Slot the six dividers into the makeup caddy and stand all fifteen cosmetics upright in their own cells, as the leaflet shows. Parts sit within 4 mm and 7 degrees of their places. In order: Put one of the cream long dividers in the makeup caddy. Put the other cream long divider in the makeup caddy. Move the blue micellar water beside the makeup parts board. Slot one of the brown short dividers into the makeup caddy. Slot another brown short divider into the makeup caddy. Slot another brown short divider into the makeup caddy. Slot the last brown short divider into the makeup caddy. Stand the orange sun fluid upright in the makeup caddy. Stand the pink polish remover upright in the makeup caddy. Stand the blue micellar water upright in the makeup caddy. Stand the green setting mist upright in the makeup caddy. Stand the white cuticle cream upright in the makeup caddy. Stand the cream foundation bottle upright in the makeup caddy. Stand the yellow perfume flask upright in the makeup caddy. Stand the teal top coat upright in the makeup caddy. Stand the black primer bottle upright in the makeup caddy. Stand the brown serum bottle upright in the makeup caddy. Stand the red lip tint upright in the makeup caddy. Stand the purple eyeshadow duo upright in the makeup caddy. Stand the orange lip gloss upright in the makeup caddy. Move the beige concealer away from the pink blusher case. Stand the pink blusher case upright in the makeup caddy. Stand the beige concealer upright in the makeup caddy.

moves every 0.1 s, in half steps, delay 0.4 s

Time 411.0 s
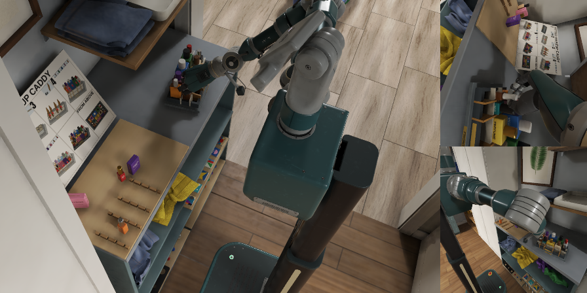C557 R491807508461580545422497437008t515536624i523560625m506558625r490543556l478542551e585710505

R500494493t500499500i500502500m500502500
R500484493t500498500i499502500m500503500
R497474492t500498500i500503500m500503500
R497466492t500497500i500503500m500503500
R499468491i500501500
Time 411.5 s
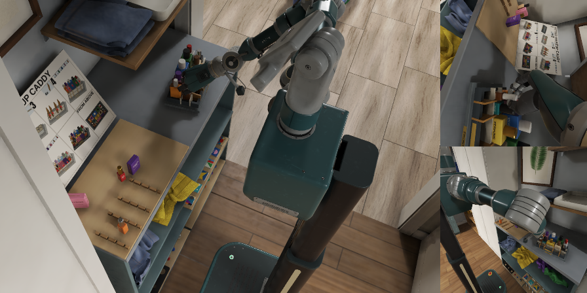C557 R491807508461580545422498437010t514535625i524561625m506558625r490543556l478542551e585710504

R499476491t500498500i500499500m500502500r500499501l500499501
Rt500498500i500499500r500499502
Rr500498506l501498505
Rt501499500m500501500r500499504l501499504
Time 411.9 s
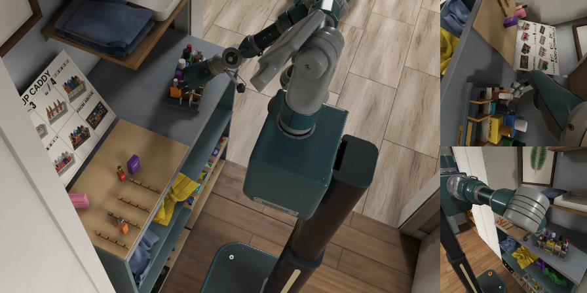C557 R491803508461580545422497437016t514532624i523564625m506562625r490543556l478542551e587708504

Rl501499506
Rr500498503
Rr500498503l500499504
R499492491t500498500i501503500m500502500r500499503l500500502
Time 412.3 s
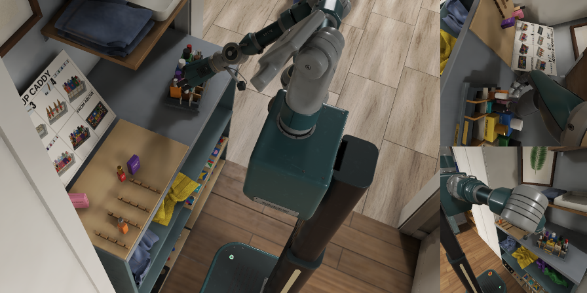C557 R491801508460580545422497437019t514530624i523564625m506564625r490541558l478541552e588707504

R499486488r500500502
R498482484499502498500t500498500
R498480484r500501502l501500500e506496498
R496482478500502497500
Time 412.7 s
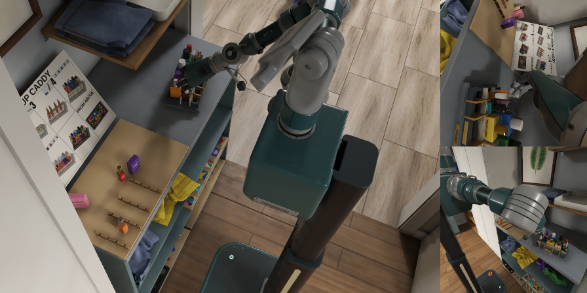C557 R491801508460580545422497437020t515530624i523564625m506564625r490539563l478539559e588707504

R504480455498504497500
R508474430496508495500
R510490404493510493500
R506496396493510493500
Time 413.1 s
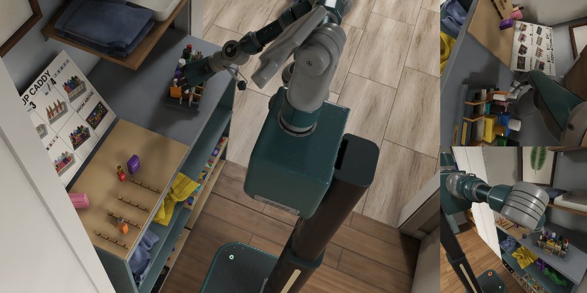C557 R491799506461580545422497438024t515528624i524566625m506566625r490539565l478540559e588706504

R504498393491512494500
R500498391491512494500
R491498393490512493500
R481500392490512493500e420532516
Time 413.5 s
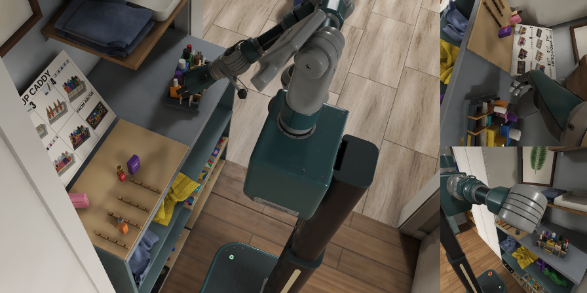C557 R492797494466583545419498442024t515528624i524567625m506566625r490540566l479539559e590706503

R469500396489514491500e403540513
R456498401490514493500e388546505
R445500407487514492500e382548494
R433498415488514494500e378542485
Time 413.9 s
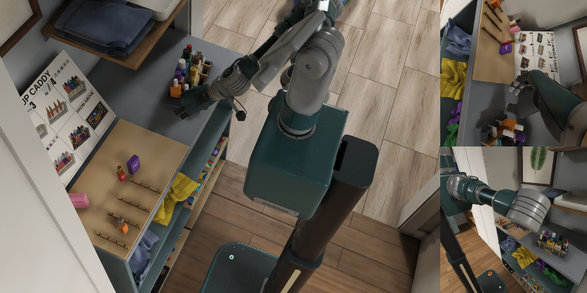C557 R492796472474587541414498449024t515528624i524567625m506566625r490540566l479539559e582711505

R424498426488514494500e382534477
R416498435488514494500
R407498444489514495500
R405500448489512495500
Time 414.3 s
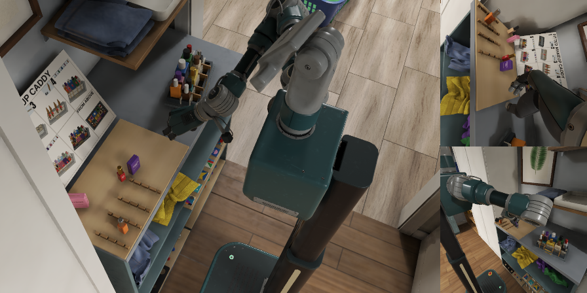C557 R484797451482592536409499458024t515528624i524567625m506566625r490540566l479539559e558720506

R403500454489512498500
R405502460489512498500e422506458
R414512466490510497500e432508458
R428524473493508497500
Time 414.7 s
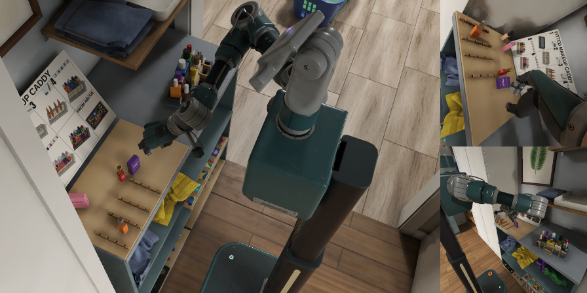C557 R466797437490595530405500468024t515528624i524567625m506566625r490540566l479539559e534727500

R455532483496504501500
R479532491
R495520496
R500508497500500500500
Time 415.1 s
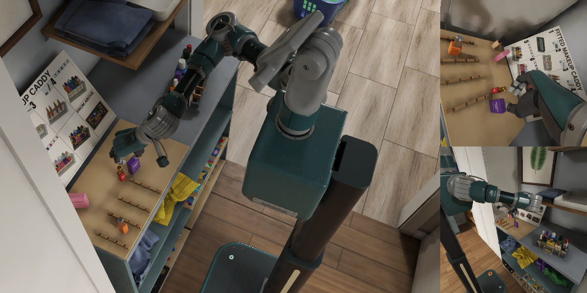C557 R447798429495597523403501476024t515528624i524567625m506566625r490540566l479539559e517729491

hold
hold
hold
hold
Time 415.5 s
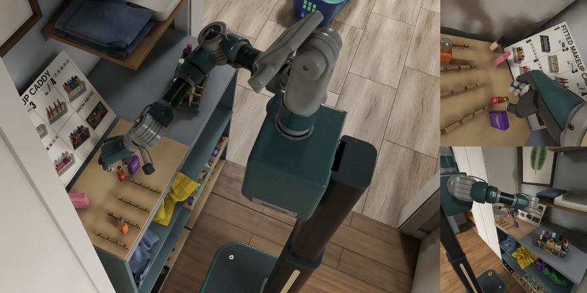C557 R440804427496598521403501478024t515528624i524567625m506566625r490540566l479539559e514733486

hold
R503500500
hold
hold
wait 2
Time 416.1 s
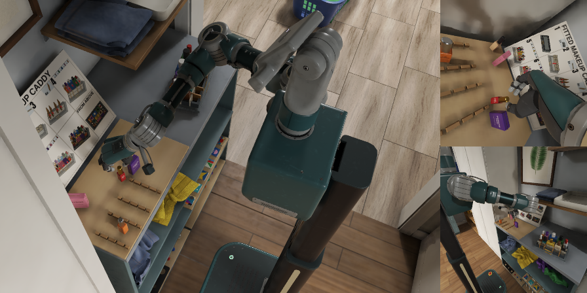C557 R440805427496598521403501478024t515528624i524567625m506566625r490540566l479539559e514733486

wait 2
R503510498498500501500
R506520498
R506530498
R503532498501500502500
R502526496
R500514497
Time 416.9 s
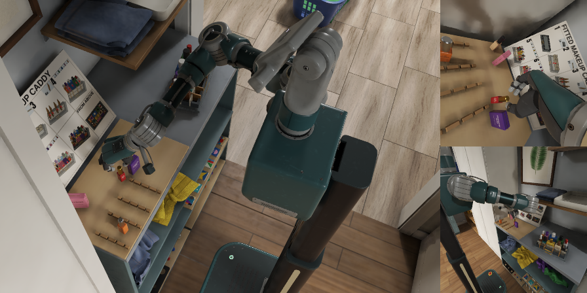C557 R441806427496598520403500478024t515528624i524567625m506566625r490540566l479539559e515735486

hold
hold
hold
Rt500505500i500495500m500495500
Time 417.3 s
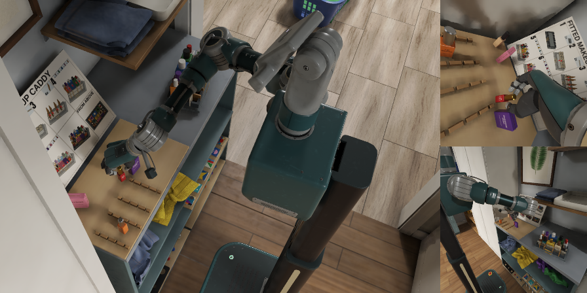C557 R441811427495598521403500478024t515528624i524567625m506566625r490540566l479539559e515738485

hold
Rt500505500m500495500
Rt500505500i500495500m500495500
Rt500504500i500495500m500495500
Rt500504500i500495500m500495500
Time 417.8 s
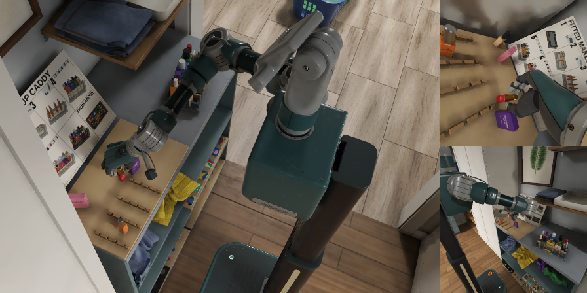C557 R441812427495598521403500478020t515530624i524564625m506564625r490540566l479539559e515738485

Rt500500499i500495500m500500499
Rt500500499m500501499
Rt500509498i499498499m500496498r500500499
R503498498t501516496i498496498m500492498r500500497l500500497
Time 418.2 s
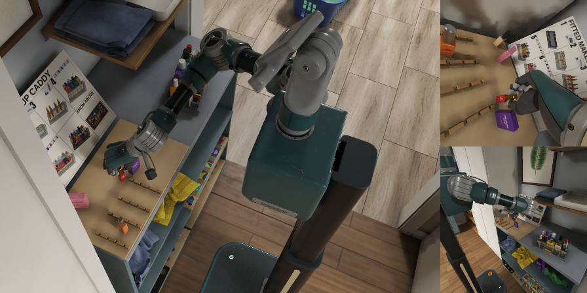C557 R441812427495598521403500478010t515534625i524559625m506559626r490540566l479539559e515738485

R503492498t501513497i499498499m500494499
R500486497t501512496i499495498m500493497r500500497e495486504
R500480497t501512496i499494498r500500497l501501498
R500480497m499492496l501501498
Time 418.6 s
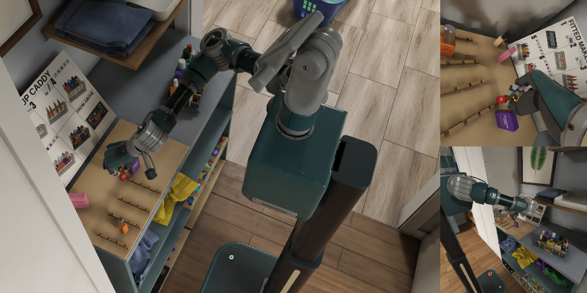C557 R441812427495598521403500478008t515535625i524557626m506559625r490540565l479539559e515738485

R500482497r500500497l501501498
Rr500500497l500500498
hold
Rr500501497l500500498
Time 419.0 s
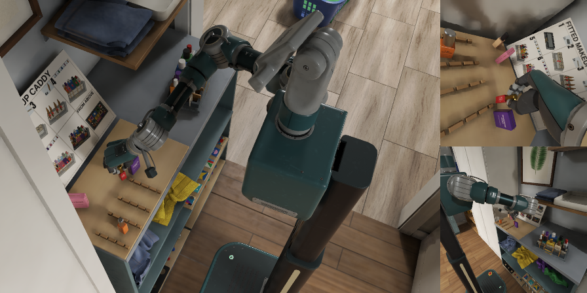C557 R441809427495598521403500478007t515535624i524557625m507558626r490540562l479540556e515736486

hold
R502490499
R502476499r500501499l500501499
R500456497
R500436497
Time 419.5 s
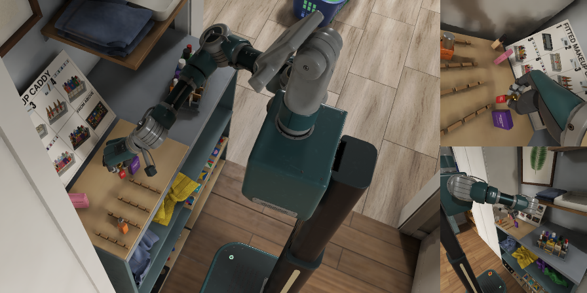C557 R441808427495598521403500478007t515536624i524557625m506558625r490540558l479540553e515735486

R512422503500498500500r499501499e506456523
R531420515500494500500e523446535
R555436532500490500500t501513496r499501499l500500499
R577462545500486500500t501515495i498494497m500491496
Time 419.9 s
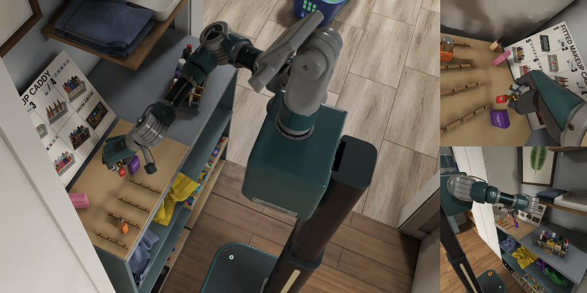C557 R441803427495598521403500478007t515536624i524557625m506558625r490541557l478541552e515733487

R589484554500482500500t502516494i498493497
R588496557499480498500t502517494m500490495r500501500
R586500561499480498500
R581500564500480500500
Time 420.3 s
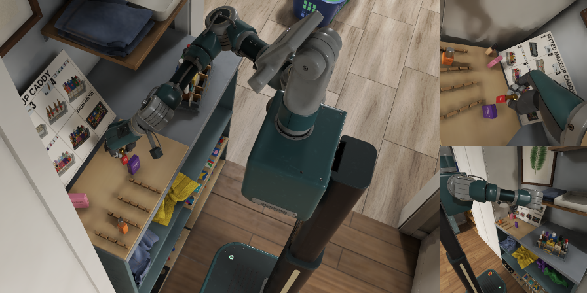C557 R446788430494598520403499474007t515536624i524557625m506558625r490542556l478542551e520723494

R579500568500482500500t500515495m499491496
R574498575500482500500t500513495i499494498m499492496
R569500581499480498500t500512497i499495499m499492497
R562500586499480498500t500512496i499495498
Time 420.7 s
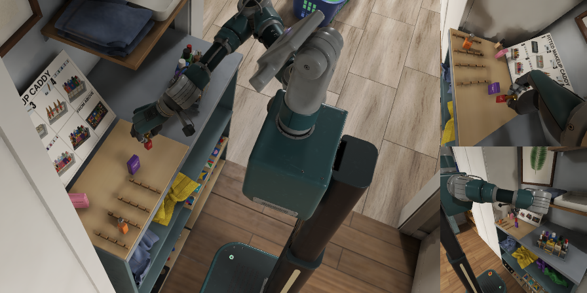C557 R465786443491598519408499461007t516536624i524557625m507558625r490543556l478542551e543718505

R555500589499480498500t500514495i499494498m500491496
R549500591500480500500t500512496i499495498m500493496
R543500593498480501500t500513495m500492496
R538500593500480500500t500512496
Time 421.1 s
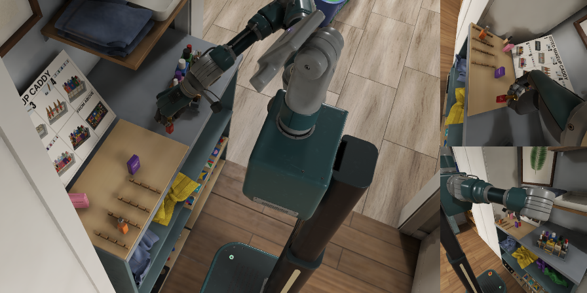C557 R480786459489598517414499449007t516536624i524557625m506558625r490543556l478542551e569710507

R535504596500480500500i499496499
R532514595500480500500
R526526587498484501500
R518540566498486501500
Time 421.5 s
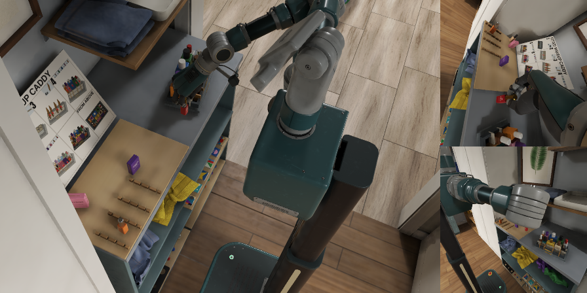C557 R491786479487598514422498437007t516535624i524556625m507558625r490543556l478542551e587706504

R512548543500490500500
R508544521
R504530505
R503514498
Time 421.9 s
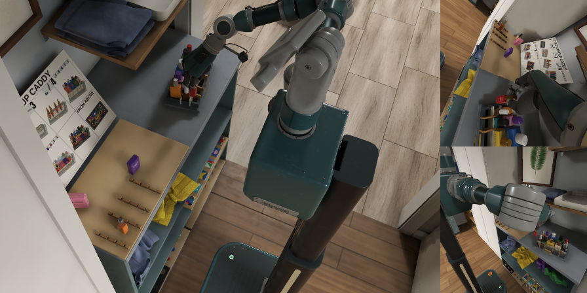C557 R497789499484598511431497428007t516535624i524557625m507558625r490543556l478542551e591705503

hold
hold
hold
hold
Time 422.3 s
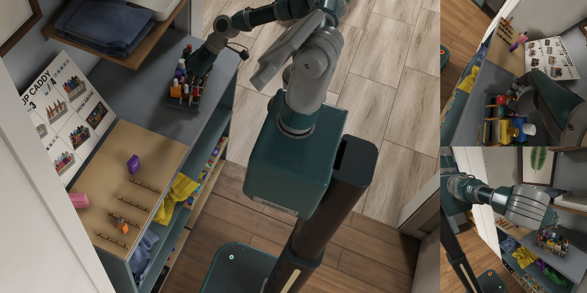C557 R499798505484598510434497425007t516535624i524557625m507558625r490543556l478542551e586707504

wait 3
R499498496499496496500
R498500497498494494500
R493502497498494494500
R496504498496494495500t499512496
hold
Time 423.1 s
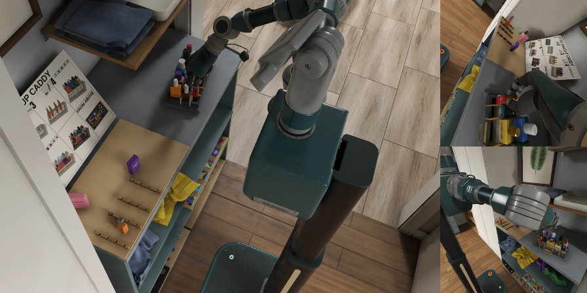C557 R499798505484598510434497425007t516535624i524557625m507558625r490543556l478542551e586707504

hold
R502498496
hold
hold
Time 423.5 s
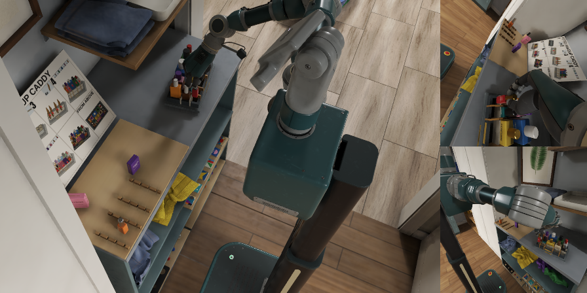C557 R498799505488599508437498422007t516535624i524557625m507558625r490543556l478542551e583708505

hold
R500498497
hold
hold
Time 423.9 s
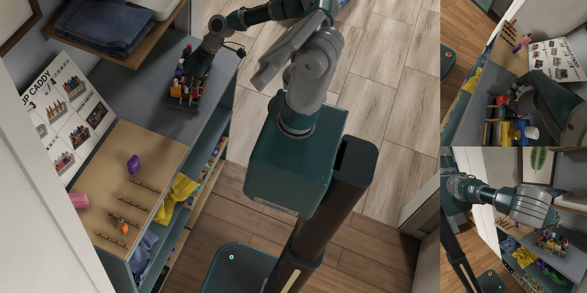C557 R498799505488599507438498422007t516535624i524556625m507558625r490543556l478542551e582708505

R500498497502500499500
R500500497502502499500
R500504497
R500508497
R500512497
R500512497
R502508496
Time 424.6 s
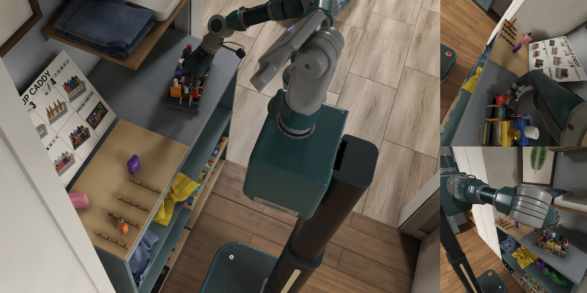C557 R498799505489599508437499422007t516535624i524556625m507558625r490543556l478542551e582708505

R500504497
R500504500
R498504501
R498504501
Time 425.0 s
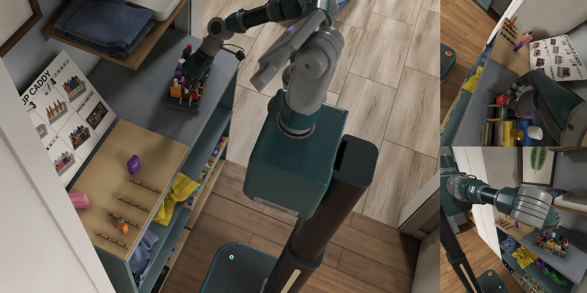C557 R498802505489599508437499422007t516535624i524556625m507558625r490543556l478542551e581708506

R500506500
R500510497
R500514497
R502522496t499511497m499491496
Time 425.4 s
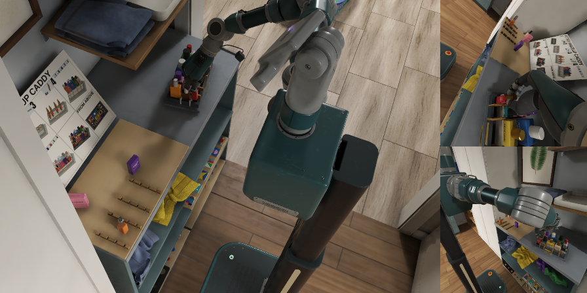C557 R497803506489599508437499422007t516535624i524556625m507558625r490543556l478542551e580709506

R502528496
R503522493
R501512494
hold
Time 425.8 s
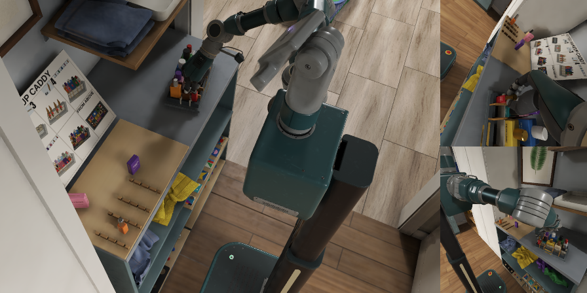C557 R497806506489599508437499422007t516535624i524556625m507558625r490543556l478542551e579710506

Rt499513496i499497499
R502500499t499514495i499496498m499491495
Rt499515495
Rt499511497i499497499m499493497
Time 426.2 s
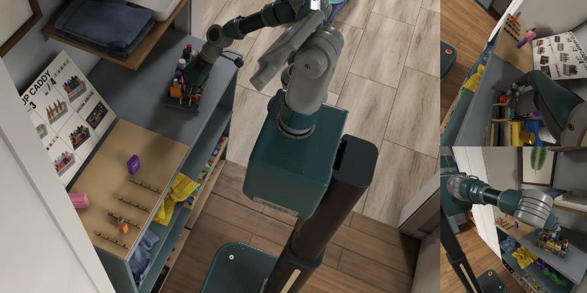C557 R497810506489599508437499422007t515535625i524556625m506557625r490543556l478542551e577711506

Rt500503499i500499500m500498499
R500498497t500499500i500501500m501501500
R500496497t500498500i500501500m501501500
R500494497t500498500i500502500m501502500
R499478496t500498500i500503500m500502500
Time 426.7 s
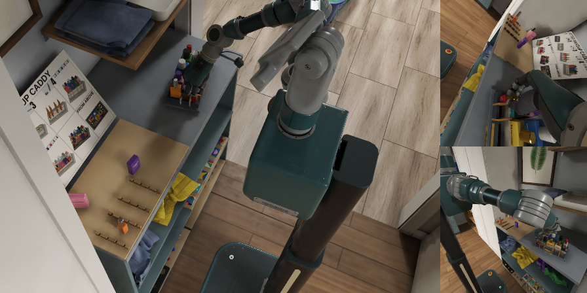C557 R498810506489599508437499422007t515535625i524556625m506557625r490543556l478542551e577711506

R496458488501500502500t500495500i500507500m500506500r500499501l500499501
R486440473505498504500t500491499i500511500m500511500r500500503
R475434456506498505500t500486499i500515500m500515500r500498506l500499504
R459442433509496509500t500484499i500517500m500517500r500499504
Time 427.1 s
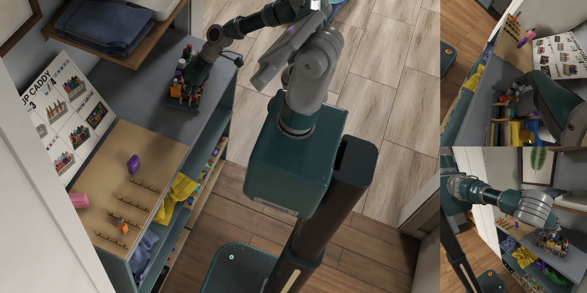C557 R498810506489599508437499422012t515532625i524558625m507560625r490543556l478542551e577711506

R448460414509496513500t500488500r500498506l501499506
R440476403511494515500r500499505
R438490401512494513500r500499503l501499504e453504510
R440498400512494513500r500500502
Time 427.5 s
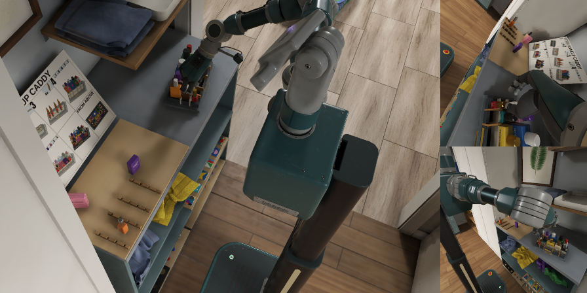C557 R494799501486599510438499422030t515524624i524569625m507570625r490542559l478540552e581708506

R440500400512494516500
R443502401510494517500
R443500401509494516500
R443500401511494515500
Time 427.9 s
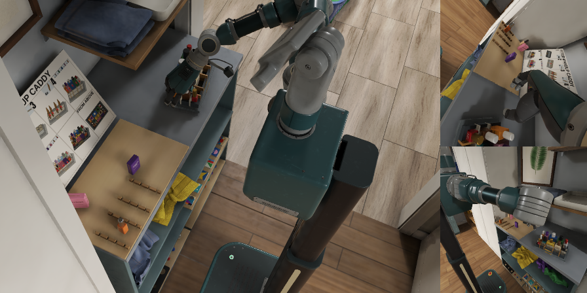C557 R480794481476595518441501419054t515512624i524581625m507582625r490540565l478539559e572709507

R440502400512494516500
R440508403510496517500
R441516405510496517500
R451534419509496516500
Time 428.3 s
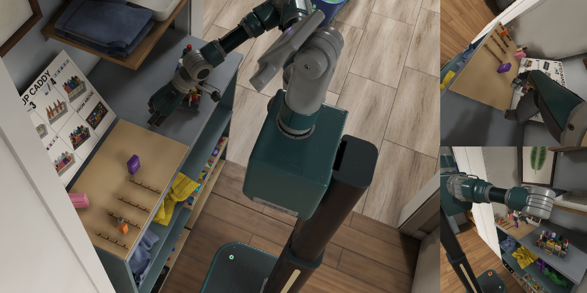C557 R469794464466591523444500417054t515512624i524581625m507582625r490540566l479539559e561712507

R463548438508496511500e451564466
R480552465505498506500e472546476
R491544484
R499528496501500502500
